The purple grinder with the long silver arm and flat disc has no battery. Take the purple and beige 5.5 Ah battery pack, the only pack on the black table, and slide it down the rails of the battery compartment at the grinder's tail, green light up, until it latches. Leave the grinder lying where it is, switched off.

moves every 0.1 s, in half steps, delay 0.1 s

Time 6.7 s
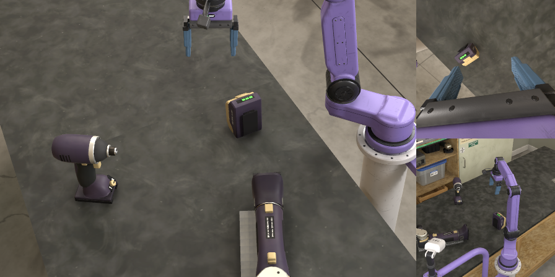C547 R483763566493599493400493498094e553720566

hold
R502506500498498500500
R507516504494496499500
R515532508487490495500
R519550513477484492500
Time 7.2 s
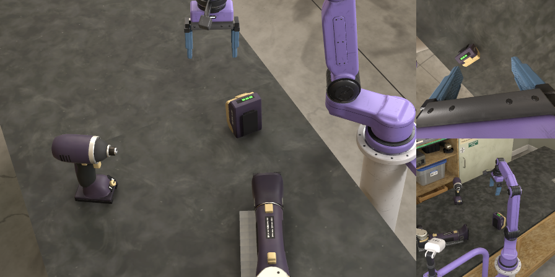C547 R485767567495599487400495495094e554720568

R525562517473482491500e497500512
R529566518471480491500e488502505
R529566516469478490500e477504509
R528566519471480491500e470506519
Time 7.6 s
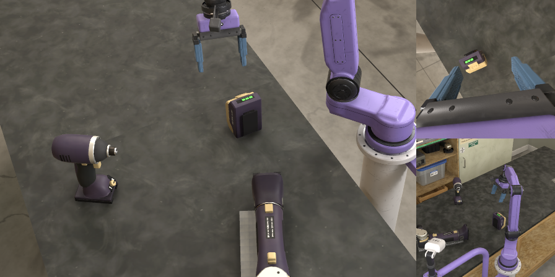C547 R490780570504595469402499482094e553720570

R531566518472480489500e463508524
R531564518472480489500e458512529
R525556517475482492500e458514529
R521546516479484493500e462514528
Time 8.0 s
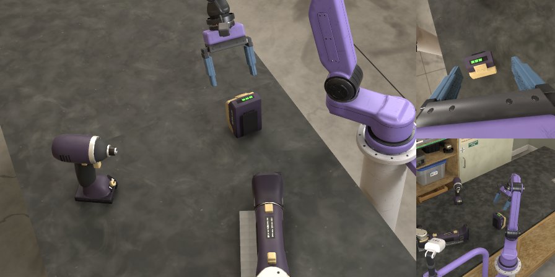C547 R497795574518584449406500466094e543723576

R516534510485488494500
R511522507490492498500
R505510503496496499500
hold
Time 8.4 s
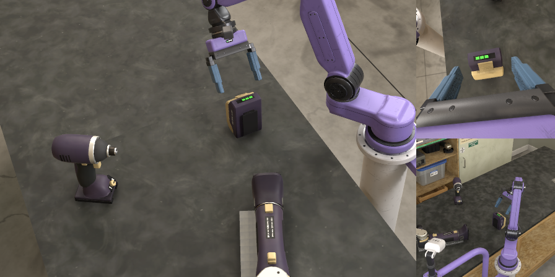C547 R499801576524579443408499460094e538725580

hold
R501508494
R505520489
R512534478
R514546468
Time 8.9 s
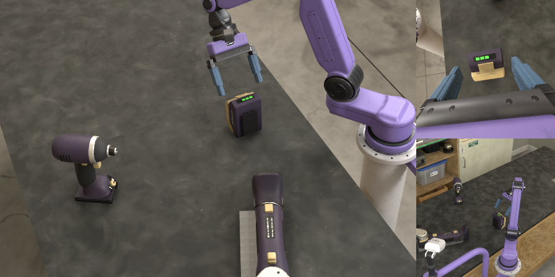C547 R500803575524579444408500460094e538725580

R515548467
R514544470
R510534476
R509526482
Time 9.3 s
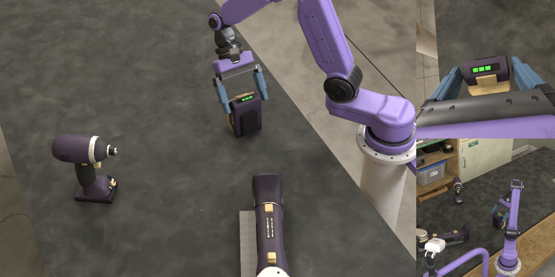C547 R503814567524579443408500460094e536725578

R505518487
R504512493
R501506496
R500502498
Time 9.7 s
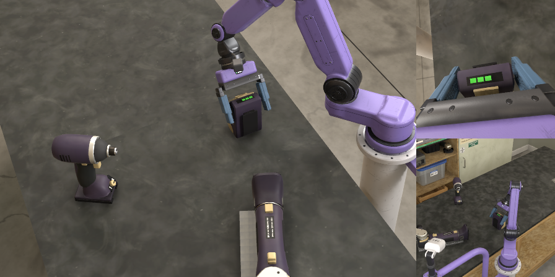C547 R504817565524579444408500460094e535725577

hold
R500500500500500500460
R500500500500500500460
R500500500500500500460
hold
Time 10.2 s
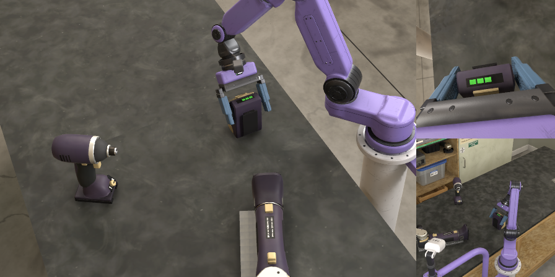C547 R504818564524579444408500460086e535725577

R501500502500500500490
R501500502500500500490
R501500502500500500490
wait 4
R500490498500502500500
R502476492500504500500
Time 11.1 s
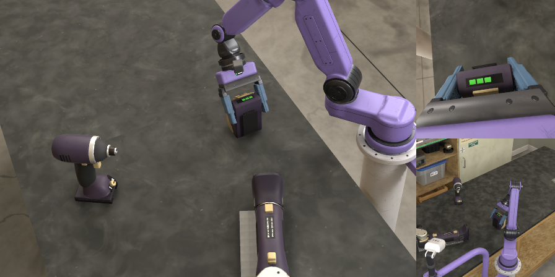C547 R504817564524579443408500460080e535725577

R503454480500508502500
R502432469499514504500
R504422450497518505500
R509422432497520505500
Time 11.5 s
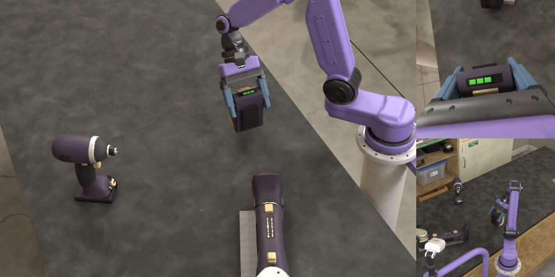C547 R505806559518579441405498468080e543722573

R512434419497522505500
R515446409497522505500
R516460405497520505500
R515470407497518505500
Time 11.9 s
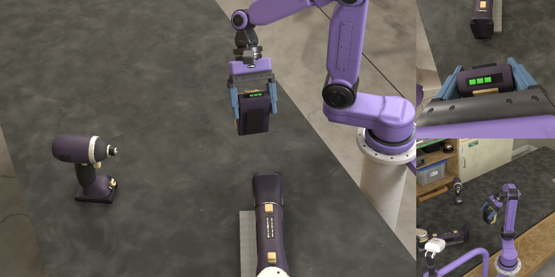C547 R508792538503578437401493486081e565719559

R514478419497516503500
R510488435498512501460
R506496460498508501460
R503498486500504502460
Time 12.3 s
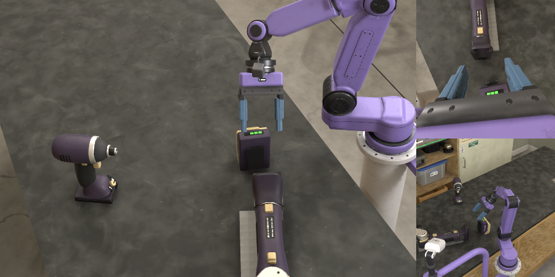C547 R511789523496577436401491495070e576721553

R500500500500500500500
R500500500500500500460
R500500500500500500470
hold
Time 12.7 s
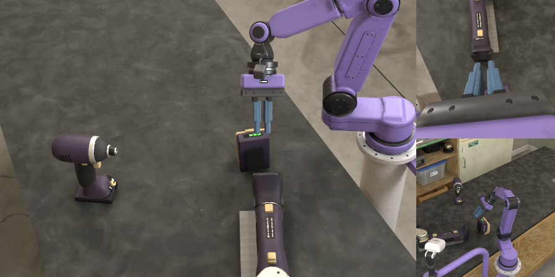C547 R511789523495577436401490496000e576721553

hold
hold
hold
R498504510500498498540
R495512521500494498540
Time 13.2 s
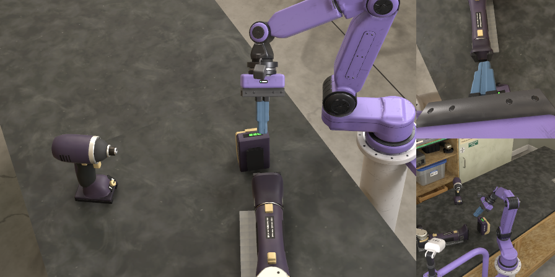C547 R510790524496577436401491495000e575721554

R488522540501490496540
R483530558504486493540
R481534567504484493540
R483534568504484493540
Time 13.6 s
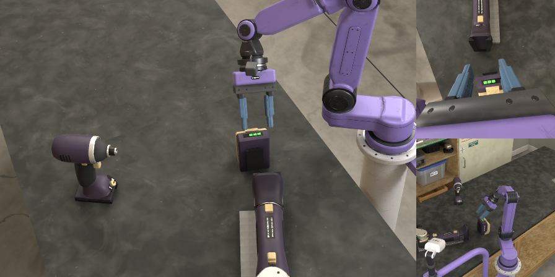C547 R507796535506578438401495485078e562719558

R485530558504488493516
R489524545503490495500
R492516531
R493508519500496498500
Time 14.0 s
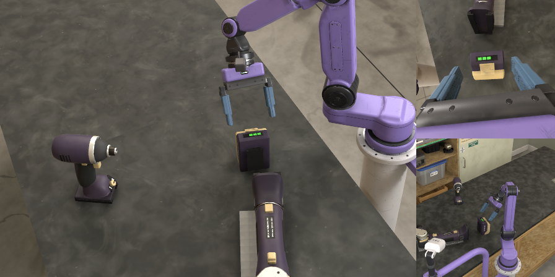C547 R505801546514578440403500478094e551720564

R496504507
hold
hold
hold
R501508494502502500500
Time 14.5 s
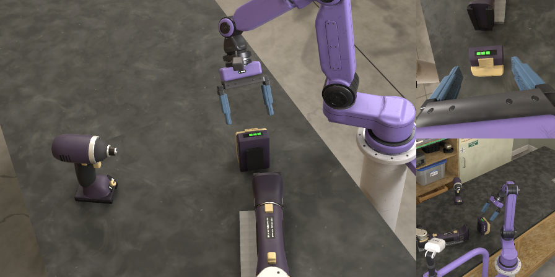C547 R504801547515578440403500476094e550720564

R504518484502504500500
R505532470500508500500
R505542462500510500500
R506546460500510500500
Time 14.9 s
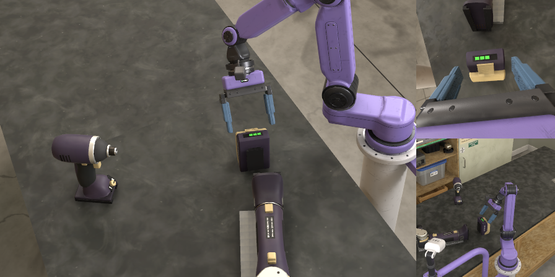C547 R505808541512579440402500482094e549720562

R505542462500510500500
R505534470500508500500
R503526478
R502518484500502500500
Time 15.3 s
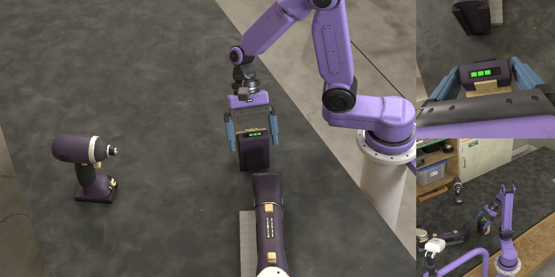C547 R506816534508579439401500487094e545720560

R501512490
R501506496
hold
R500500500
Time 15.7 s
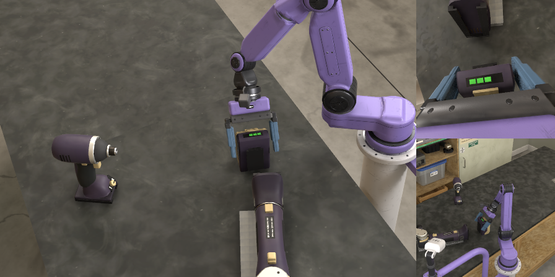C547 R506818533508579439401500488094e544721560

R500500500500500500460
R500500500500500500460
R500500500500500500460
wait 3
R500500500500500502490
R500500500500500502490
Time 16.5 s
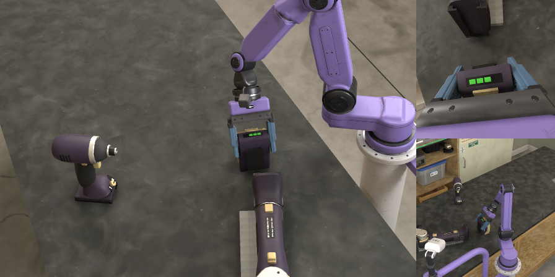C547 R506817533508579439401500487080e544721560

R500500500500500500490
hold
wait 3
R500492498500500502500
R500480498500502502500
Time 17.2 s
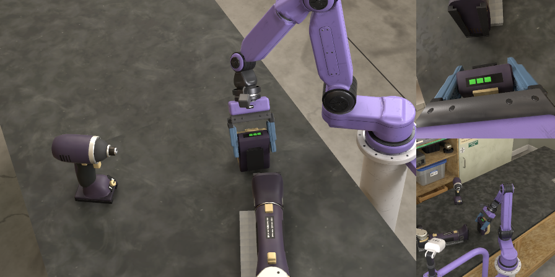C547 R506817533508579439401500487080e545721560

R501460496499504504500
R502444492499506504500
R506426483499508506500
R513416472496510507500
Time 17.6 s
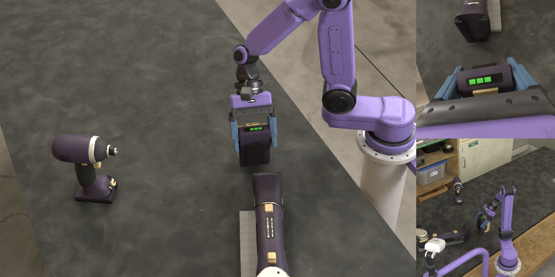C547 R507808531504578438400498491080e558719557

R519422464496510507500
R523436458497510505500
R521450458499508504500
R518464463499506504500e552514497
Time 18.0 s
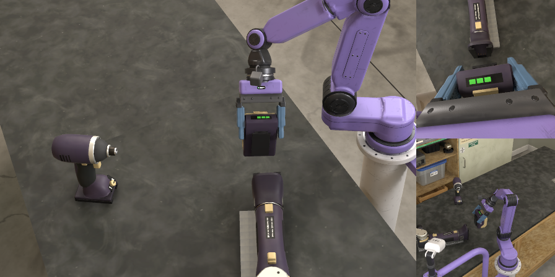C547 R511793523495577437400493499080e577721552

R512476476
R509486488500502502500
R503492495500500502500
hold
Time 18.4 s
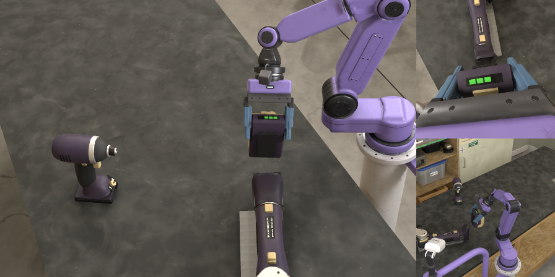C547 R514789518492577436400491501080e582723552

hold
hold
R500502492
R500508484
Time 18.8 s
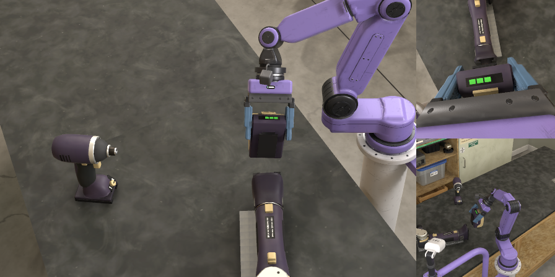C547 R514789517492576436400491501080e582723552

R500512477
R498512477
R498508477
R499504481
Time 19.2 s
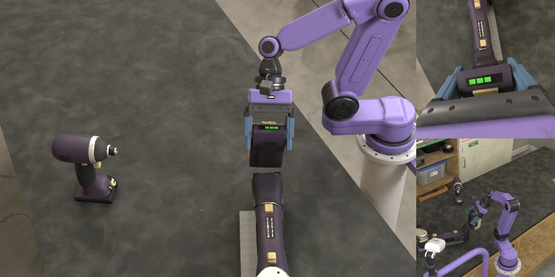C547 R513792512492576436400491501080e580722552

R500502485
R500500492
R501500496
R502502500
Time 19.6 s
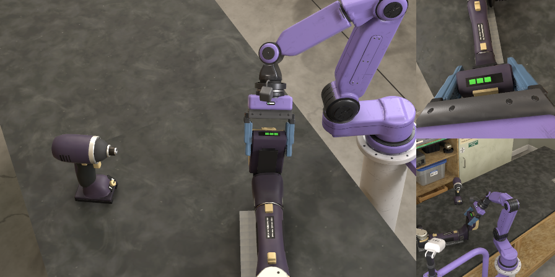C547 R513793509492577436400491501080e579722551

R504504501
R504502501
R504502501
R502504500
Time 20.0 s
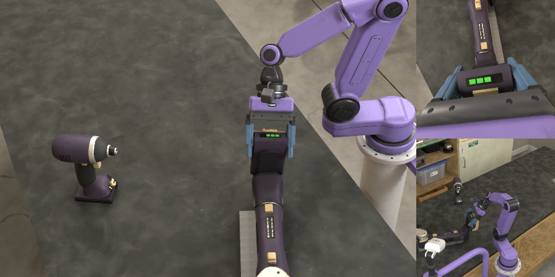C547 R514794509492576436400491501080e579722551

R500506502501500496500
R498504501500500492500
R498502501
hold
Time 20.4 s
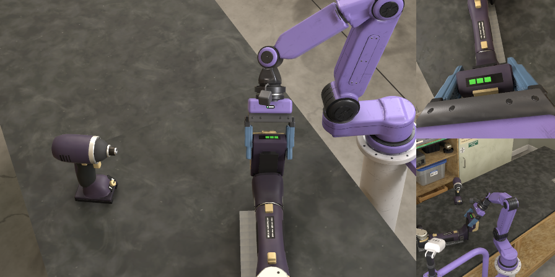C547 R514796509495576436400494501080e576721551

hold
hold
R498510501501500494500
R496524501502500490500
R496540499501500488500
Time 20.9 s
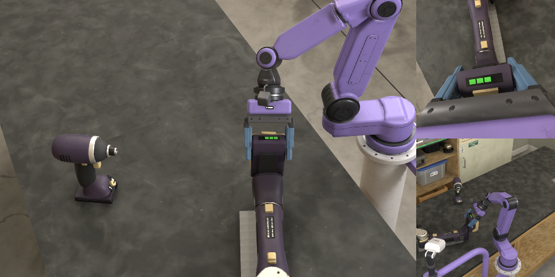C547 R513798509497577436400497501080e572720551

R498552500501500490500
R500540500
R500520502
R500512502
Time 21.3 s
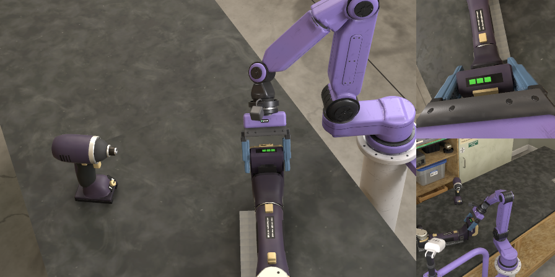C547 R513807509501577436400502501080e563719550

R500512500
R500512500
R498510501e482500514
R498510501e477500533
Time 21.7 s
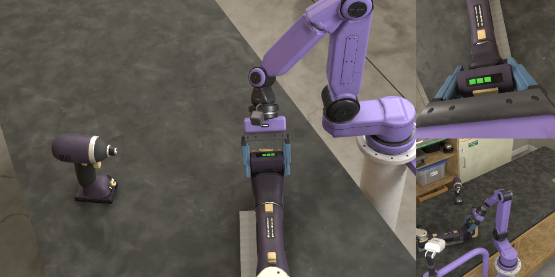C547 R513811509501577436400502501080e559719551

R502510500e478500540
R502514500500500500500e477502527
R502520500e472502514
R502520500e476502506
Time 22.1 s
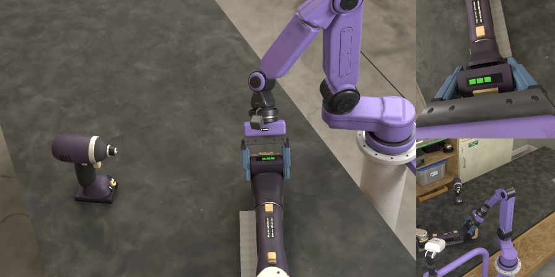C547 R512814509501577436400502501080e555719556

R504514501e483502504
R501506502e491502502
R501504502502500500500e496500501
R502496500
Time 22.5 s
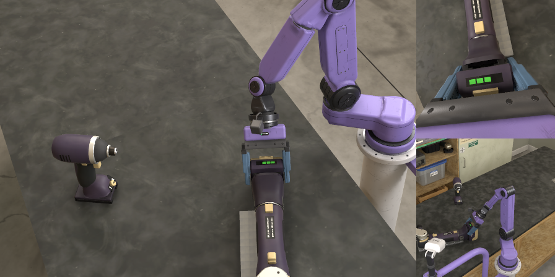C547 R513817509501577436400503501080e552720557

R501486502
R500486502
R500490502
hold
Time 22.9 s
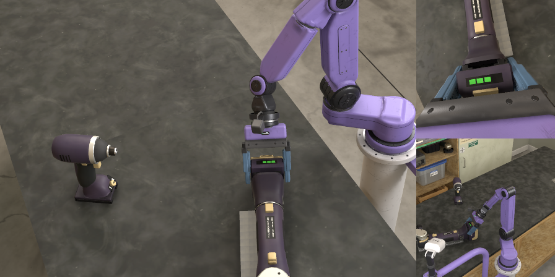C547 R513816509501578437400502501080e554719558

hold
R501498502
R500506502497500497514
R500506500
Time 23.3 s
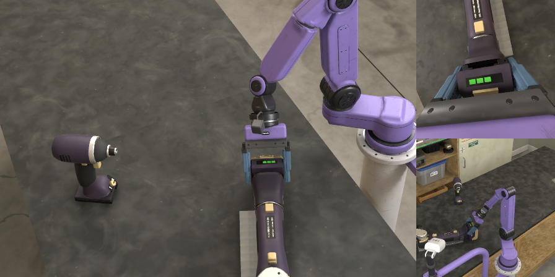C547 R513816509501577436400503501080e552720557

R500500500
hold
R501498502
R500488508
